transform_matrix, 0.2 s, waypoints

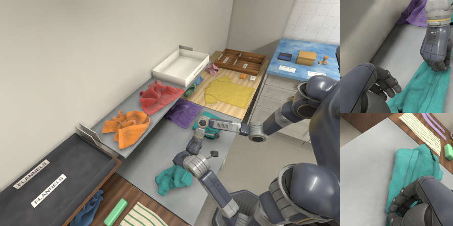R 476 -12 21, 0 0 -100, 0 100 0, 0, tips 16 43 122, 21 58 125, 4 58 125, -13 54 122, -27 55 109. L 451 152 188, 1 0 -100, -87 50 0, 35, tips 15 -22 124, 21 -72 125, 4 -72 125, -13 -72 122, -28 -74 109. Base. Camera 250 497 978, 43 -56 -71, -84 -54 -8
right matrix: -1.000 -0.001 0.001 0.476 -0.001 1.000 0.000 -0.012 -0.001 0.000 -1.000 0.021; gripper: 0.000; thumb: 0.016 0.043 0.122; index: 0.021 0.058 0.125; middle: 0.004 0.058 0.125; ring: -0.013 0.054 0.122; little: -0.027 0.055 0.109
left matrix: -0.497 -0.868 0.005 0.451 -0.868 0.497 0.005 0.152 -0.007 -0.002 -1.000 0.188; gripper: 0.035; thumb: 0.015 -0.022 0.124; index: 0.021 -0.072 0.125; middle: 0.004 -0.072 0.125; ring: -0.013 -0.072 0.122; little: -0.028 -0.074 0.109
base: 0.000 0.000 0.000

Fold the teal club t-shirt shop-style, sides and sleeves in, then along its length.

right matrix: -1.000 -0.001 0.001 0.472 -0.001 1.000 -0.001 -0.015 -0.001 -0.001 -1.000 0.041; thumb: 0.017 0.051 0.118; index: 0.020 0.051 0.123; middle: 0.004 0.054 0.123; little: -0.027 0.056 0.109
left matrix: -0.497 -0.868 0.005 0.452 -0.868 0.497 0.005 0.151 -0.007 -0.002 -1.000 0.188; thumb: 0.015 -0.021 0.124; little: -0.028 -0.075 0.109
